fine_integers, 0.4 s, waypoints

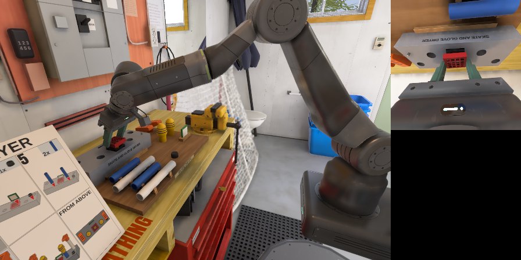R 732 211 99, 49 -4 -87, 0 100 -5, 48. Base. Camera 244 637 376, 39 -83 -39, -91 -41 -3
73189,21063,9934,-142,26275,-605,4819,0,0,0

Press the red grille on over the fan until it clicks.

73274,21193,9021,-254,26205,-608,3828,34,6,1
